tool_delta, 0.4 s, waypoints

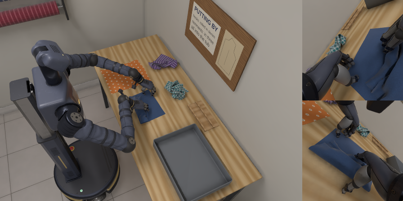R -75 1397 985, 0 100 0, 89 0 45, 96, tips 15 -12 123, 21 106 124, 4 106 126, -13 107 122, -28 105 102. L -7 1399 1137, 1 100 0, -99 1 11, 35, tips 15 -22 124, 20 -72 125, 4 -71 125, -12 -72 122, -28 -74 109. Base. Camera 1414, 1 79 61, 100 -1 0

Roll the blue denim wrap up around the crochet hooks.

R500489500500500500500t500500500i500500500m500500500r500500500l500500500 L499501502499500500499t500500500i501500500m500500501r500500500l500500500 B500500500
